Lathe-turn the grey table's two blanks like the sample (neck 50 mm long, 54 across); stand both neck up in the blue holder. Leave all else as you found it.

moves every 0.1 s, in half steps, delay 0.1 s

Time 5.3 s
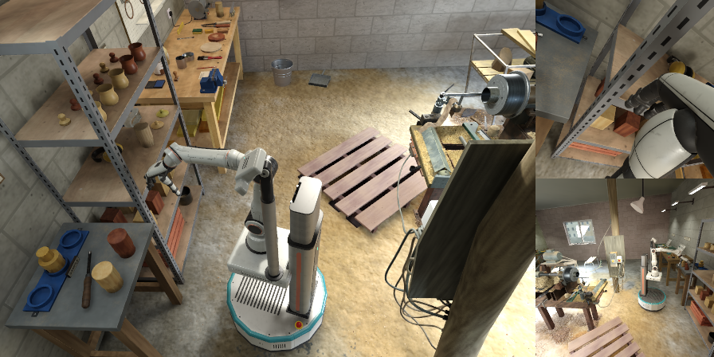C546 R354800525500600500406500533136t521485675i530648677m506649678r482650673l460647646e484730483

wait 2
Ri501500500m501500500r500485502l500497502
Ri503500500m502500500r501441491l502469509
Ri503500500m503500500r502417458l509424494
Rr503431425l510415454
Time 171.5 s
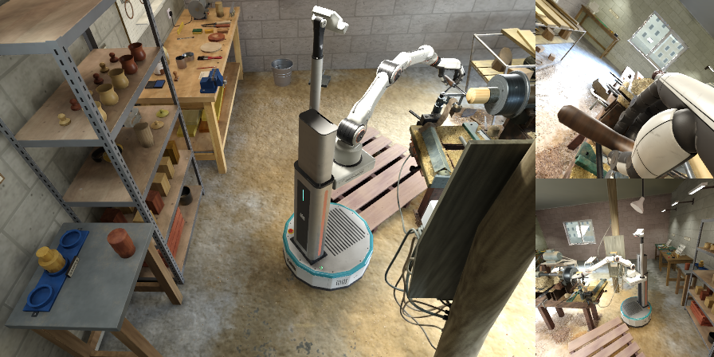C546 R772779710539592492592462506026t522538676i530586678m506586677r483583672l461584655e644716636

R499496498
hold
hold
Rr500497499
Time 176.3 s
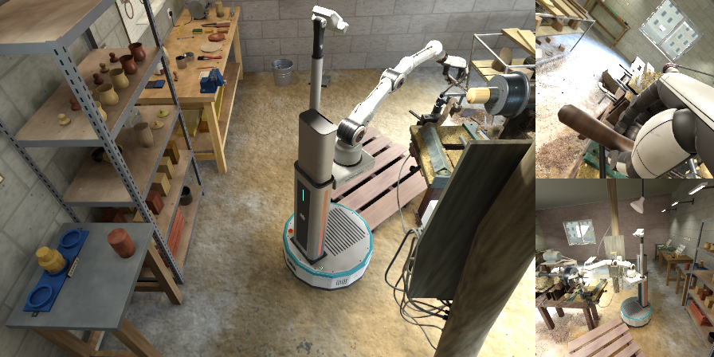C546 R778779713529595493596471506026t522538677i530586678m506585677r483582672l461584655e652730640

hold
hold
hold
hold
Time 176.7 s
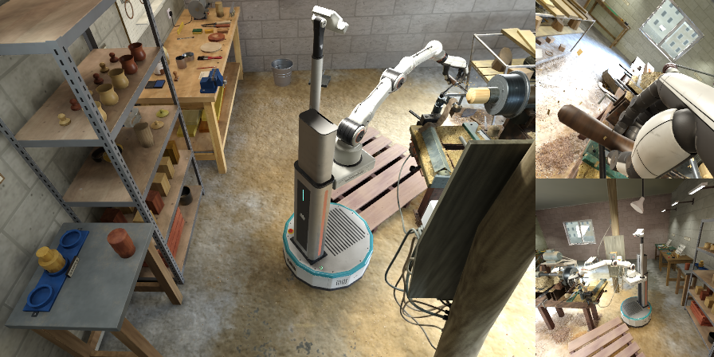C546 R778779713529595493596471506026t522538677i530585678m506585677r483582672l461584655e652729640

R499496489
hold
R501496488
hold
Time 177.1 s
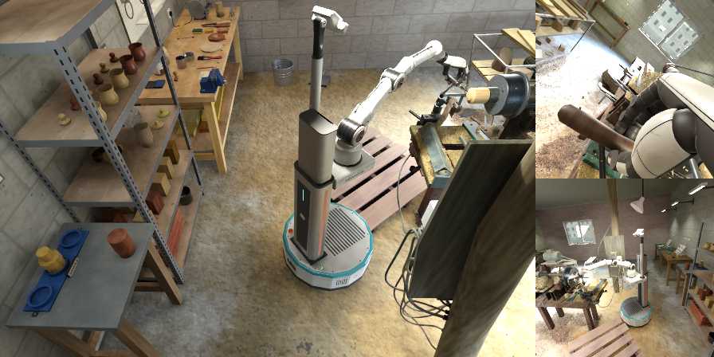C546 R778779713529595493596471506026t522538677i530585678m506585677r483582672l461584655e651729640

hold
hold
hold
hold
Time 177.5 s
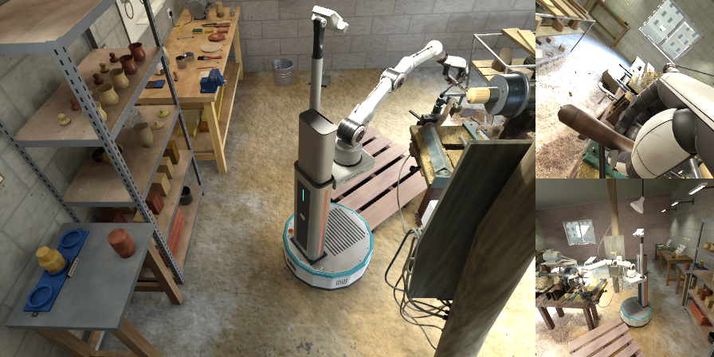C546 R778779713529595493596471506026t522538677i530586678m506585677r483582672l461584655e651729640

Rt497528492m500491496
hold
hold
hold
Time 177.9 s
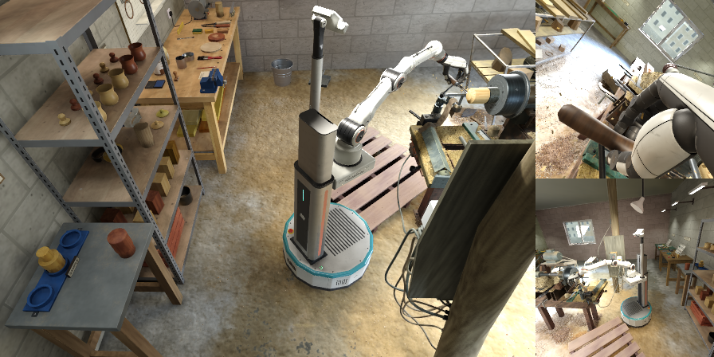C546 R778779713529595493596471506026t522538677i530586678m506585677r483582672l461584655e651729640

R500496487
hold
hold
hold
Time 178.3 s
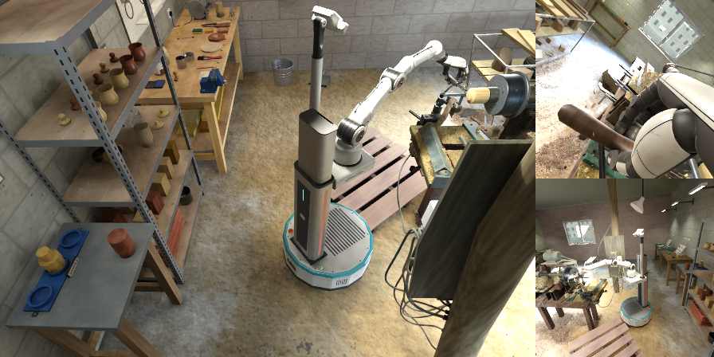C546 R778779713529595493596471506026t522538677i530586678m506585677r483582672l461584655e651728640

hold
hold
hold
Rt496528492
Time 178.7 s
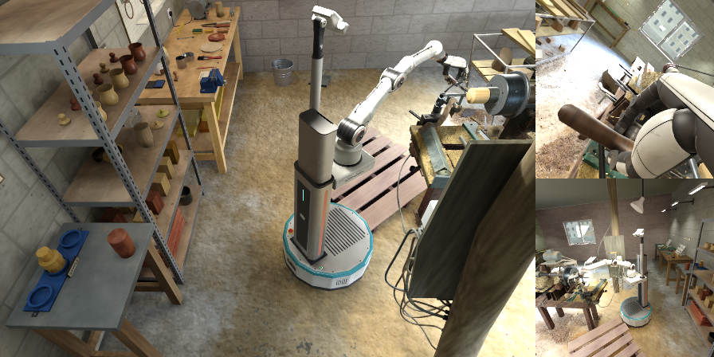C546 R778779713529595493596471506026t522538677i530586678m506585677r483582672l461584655e651728640

hold
hold
hold
R500498487
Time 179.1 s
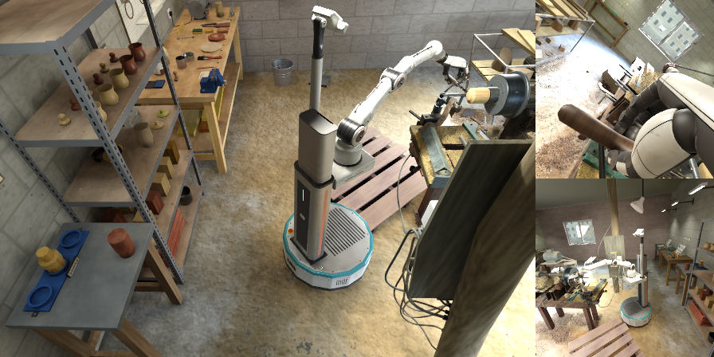C546 R778779713529595493596471506026t522538677i530586678m506585677r483582672l461584655e651728640

R502498486498498501500
hold
hold
hold
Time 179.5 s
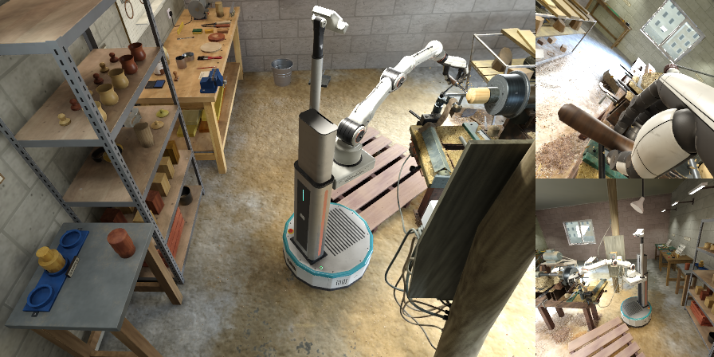C546 R778779713529595493596472507026t523538677i530586678m506585677r483582672l461584655e651728639

hold
Rt495528492
hold
hold
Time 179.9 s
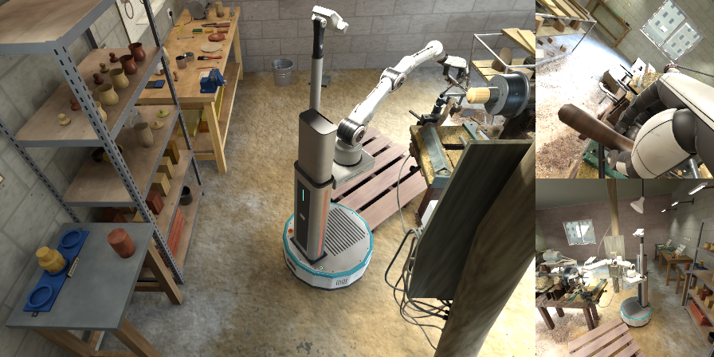C546 R778779713529595493596472507026t523538677i530586678m506585677r483582672l461584655e651728639

R501498488
hold
hold
hold
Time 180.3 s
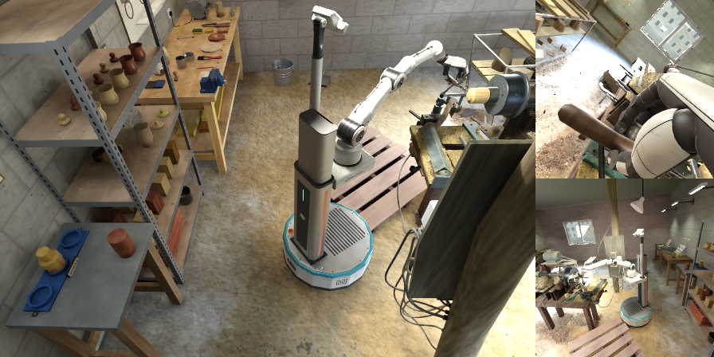C546 R778779713529595493596472507026t522538677i530586678m506585677r483582672l461584655e651728639

hold
hold
Rt494528491m500491497
hold
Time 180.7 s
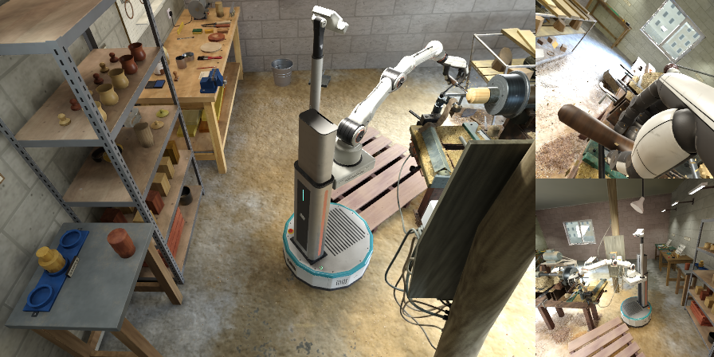C546 R778779713529595493596472507026t522538677i530586678m506585677r483582672l461584655e651728639

hold
hold
hold
hold
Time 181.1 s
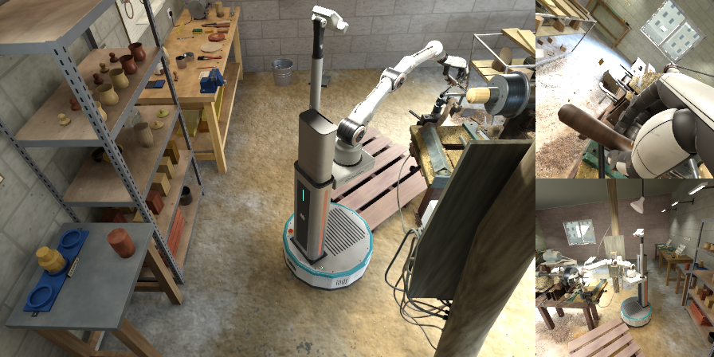C546 R778779713529595493596472507026t522538677i530586678m506585677r483582672l461584655e651728639

hold
hold
R503498487
hold
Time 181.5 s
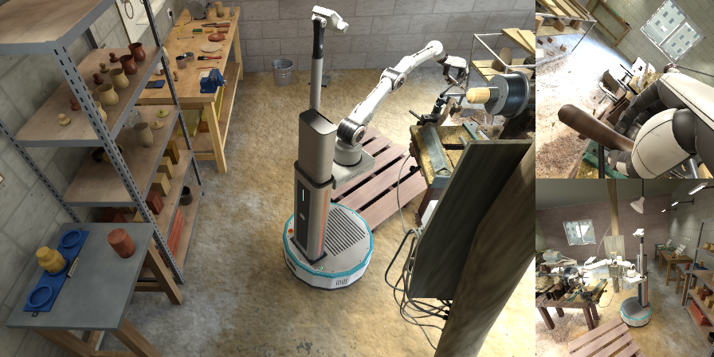C546 R778779713529595493596472507026t522538677i530586678m506585677r483582672l461584655e651728639

hold
hold
hold
R501498488
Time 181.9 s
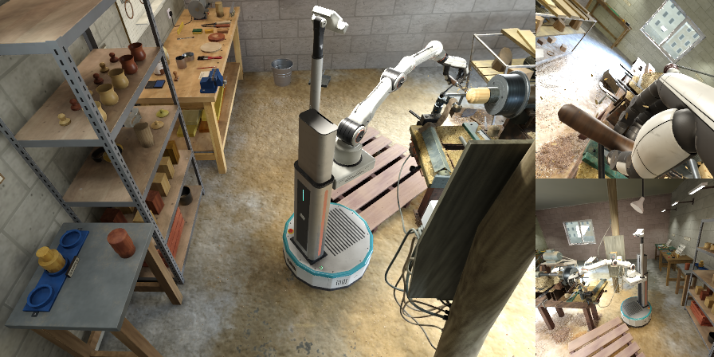C546 R778779713529595493596472507026t522538677i530586678m506585677r483582672l461584655e651728639

hold
hold
hold
hold
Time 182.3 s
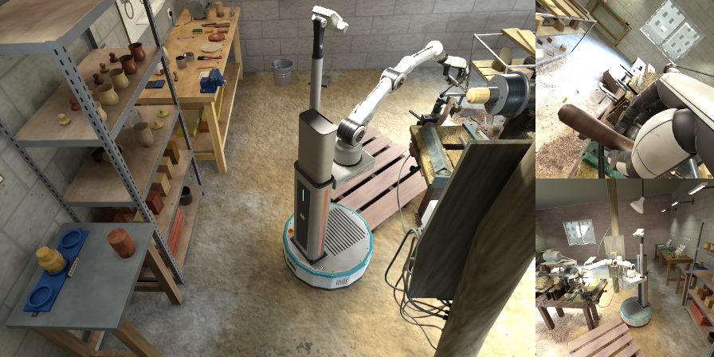C546 R778779713529595493596472507026t522538677i530586678m506585677r483582672l461584655e651728639

hold
hold
R501498488
Rt493528491m501491496r500498500
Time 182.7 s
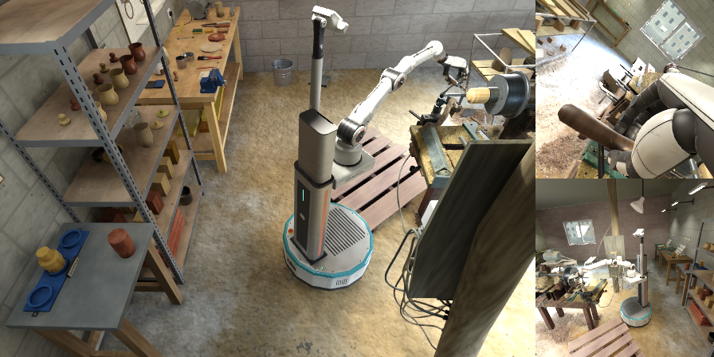C546 R778779713529595493596472507026t522538677i530586678m506585677r483582672l461584655e651728639

hold
hold
R501498488
Rr500497499
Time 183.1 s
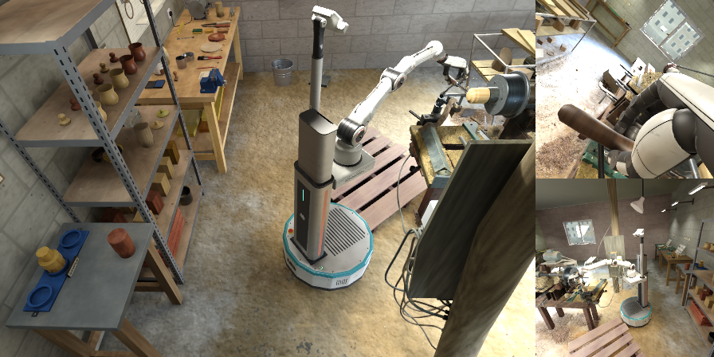C546 R778779712529595493596472507026t522538677i530586678m506585677r483582673l461584655e651728639

hold
hold
hold
hold
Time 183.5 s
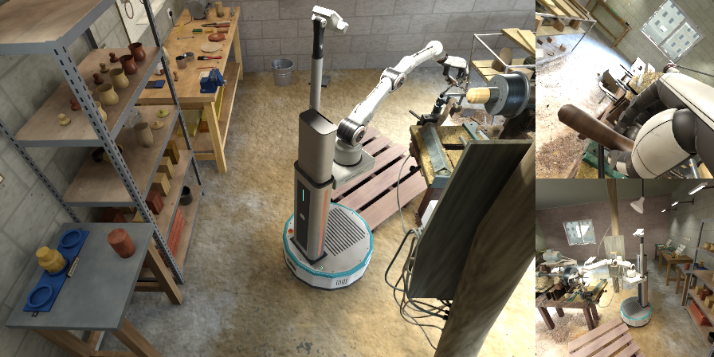C546 R778779712529595493596472507026t522538677i530586678m506585677r482582673l461584655e651728639

hold
hold
hold
hold
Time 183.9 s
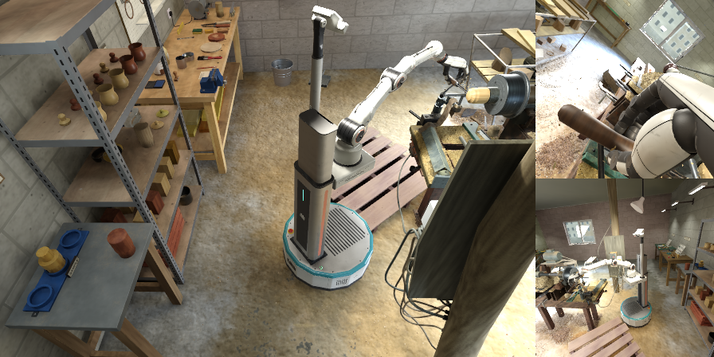C546 R778779712529595493596472507026t522538677i530586678m506585677r482582673l461584655e651728639

hold
hold
hold
R501498488
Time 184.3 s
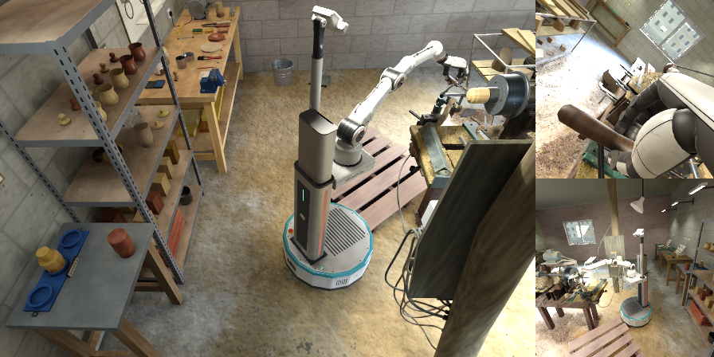C546 R778779712529595493596472507026t522538677i530586678m506585677r482582673l461584655e651728639

hold
hold
hold
hold
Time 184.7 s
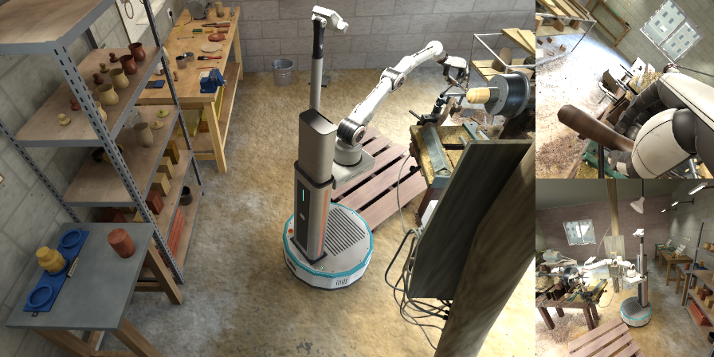C546 R778779712529595493596472507026t522538677i530586678m506585677r482582673l461584655e651728639

R501496488t493528491i499485495r500496499
hold
hold
hold
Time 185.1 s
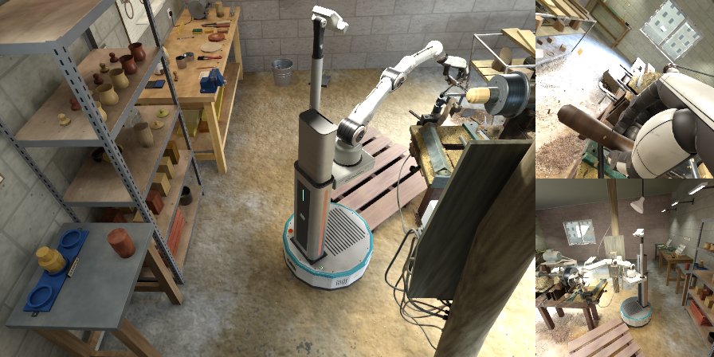C546 R778779712529595493596472507026t522538677i531586678m506585677r482582673l461584655e651728639

hold
hold
hold
hold
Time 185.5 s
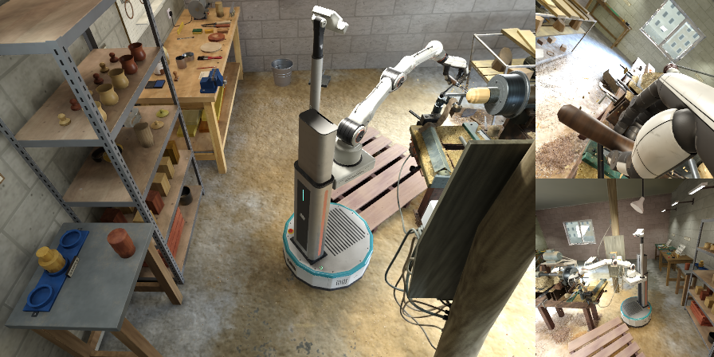C546 R778779712529595493596472507026t522538677i531586678m506585677r482582673l461584655e651728639

hold
hold
hold
R503498487
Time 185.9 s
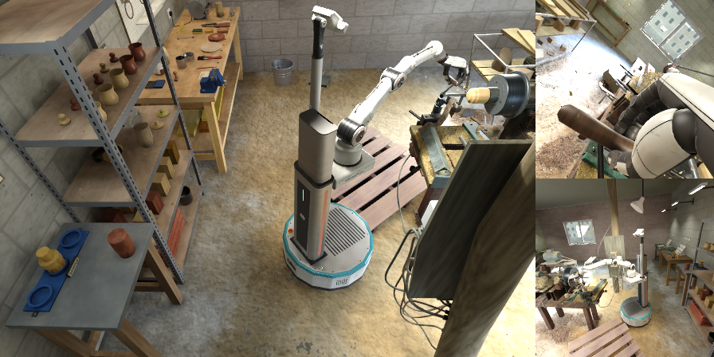C546 R778779712529595493596472507026t522538677i531586678m506585677r482582673l461584655e651728639

R502498486
hold
hold
hold
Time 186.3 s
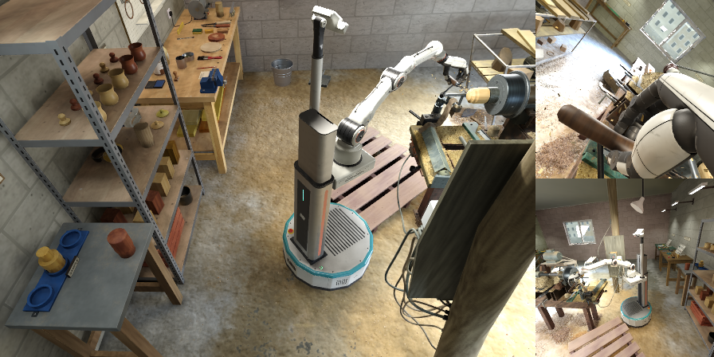C546 R778779712529595493596472507026t522538677i531586678m507585677r482582673l461584655e651728639

hold
hold
hold
hold
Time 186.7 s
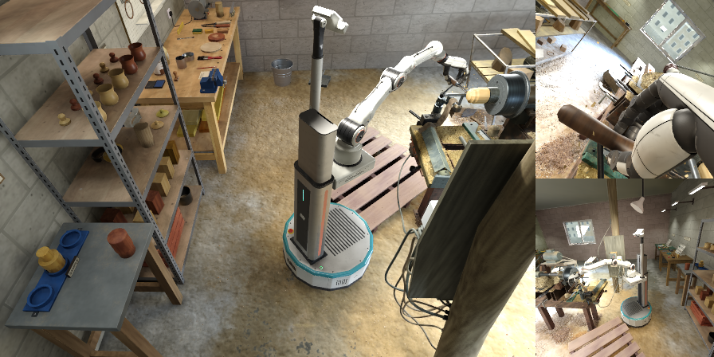C546 R778779712529595493596472507026t522538677i531586678m507585677r482582673l461584655e651728639

hold
hold
hold
hold
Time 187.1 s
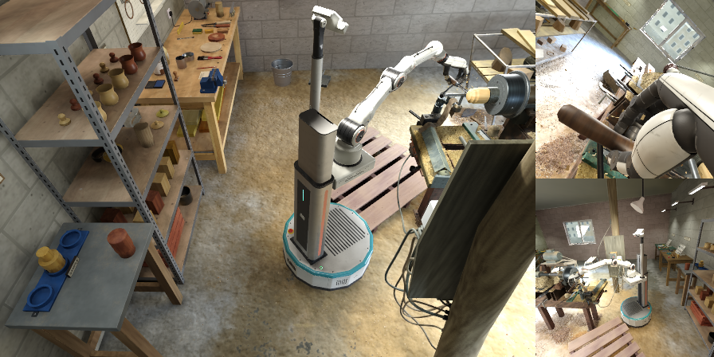C546 R778779712529595493596472507026t522538677i531586678m507585677r482582673l461584655e651728639

hold
Rt492528491m500492497r501495498
hold
hold
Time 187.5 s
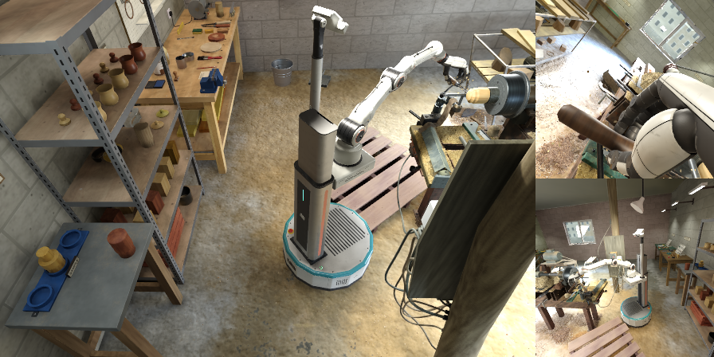C546 R778779712529595493596472507026t522538677i531586678m506586677r482582673l461584655e651727639

hold
hold
hold
hold
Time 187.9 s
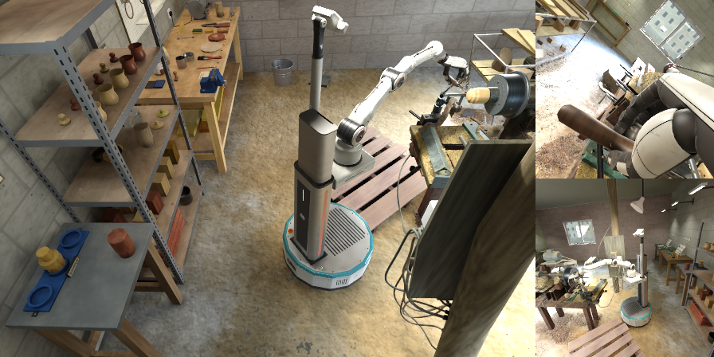C546 R778779712529595493596472507026t522538677i531586678m506586677r482582673l461584655e651727639

hold
hold
hold
hold
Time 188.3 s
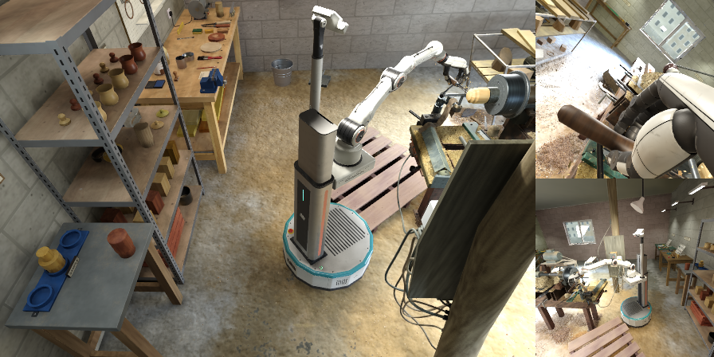C546 R778779712529595493596472507026t522538677i531586678m506586677r482582673l461584655e651727639

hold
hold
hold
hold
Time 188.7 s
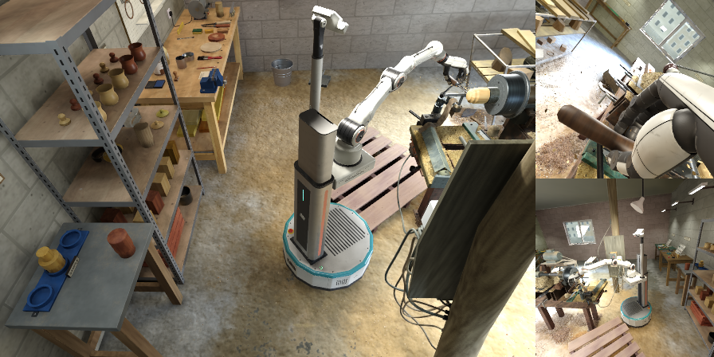C546 R778779712529595493596472507026t522538677i531586678m506586677r482582673l461584655e651727639

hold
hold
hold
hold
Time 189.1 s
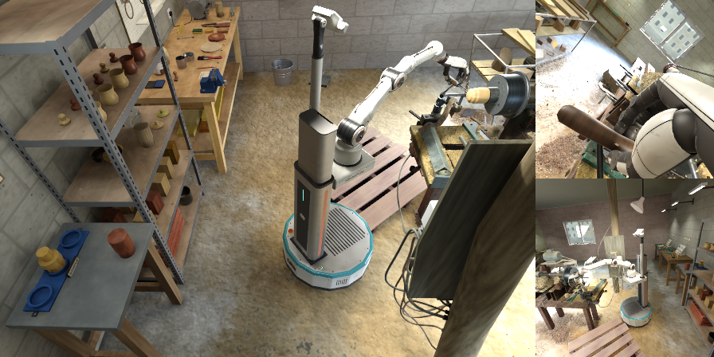C546 R778779712529595493596472507026t521538677i531586678m506586677r482582673l461584655e651727639

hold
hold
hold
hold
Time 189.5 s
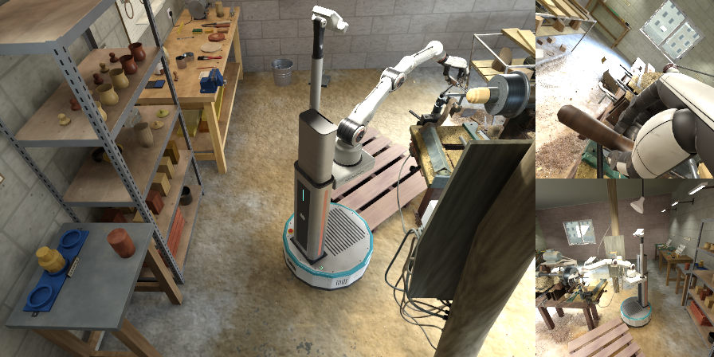C546 R778779712529595493596472507026t521538677i531586678m506586677r482582673l461584655e651727639

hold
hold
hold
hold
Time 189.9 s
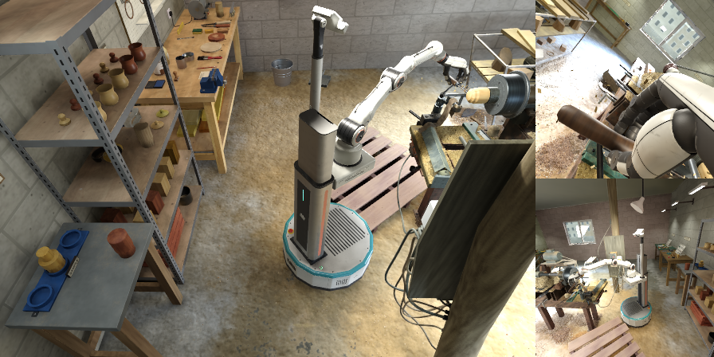C546 R778779712529595493596472507026t521538677i531586678m506586677r482582673l461584655e651727639

R501498488
hold
R500496487
Rt493528491i498486495r501494498
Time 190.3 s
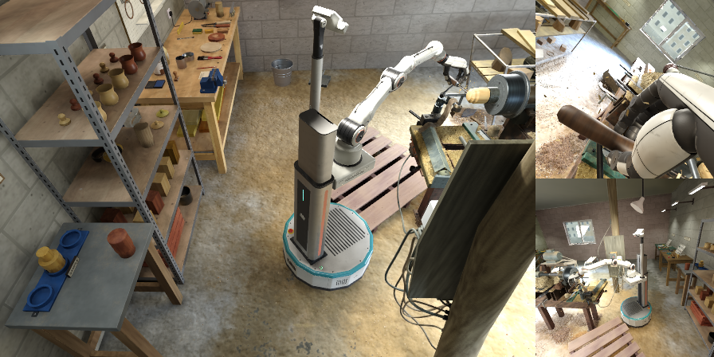C546 R778779712529595493596472507026t521538677i531586678m506586677r482582673l461584655e651727639

hold
hold
hold
hold
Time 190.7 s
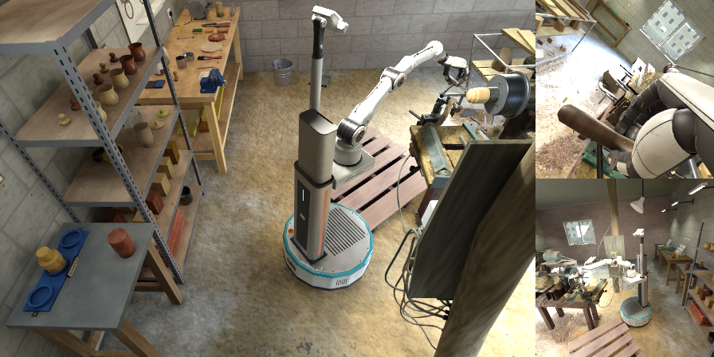C546 R778779712529595493596472507026t521538677i529586678m506586677r483582673l461584655e651727639

hold
hold
hold
hold
